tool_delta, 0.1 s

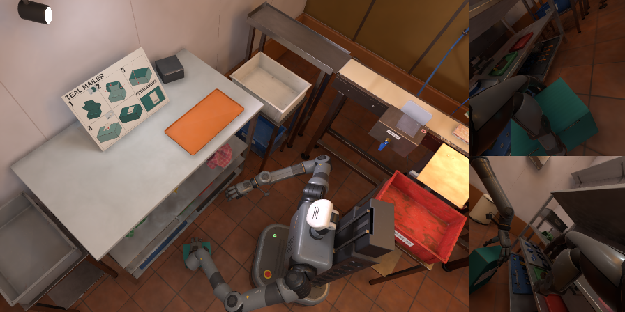R 145 1687 681, -53 82 -22, -75 -58 -32, 60, tips 17 8 124, 27 85 125, 6 85 124, -16 86 121. L -39 1912 424, 7 100 -3, 7 -4 -100, 96, tips 17 19 119, 30 -113 120, 6 -112 122, -19 -118 115. Base. Camera 2156, 8 87 49, 100 -9 0

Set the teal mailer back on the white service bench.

R500500500t500500500i500500500m500500500r500500500 L490501498504500497500t500500500i500500500m500500500r500504503 B500500500
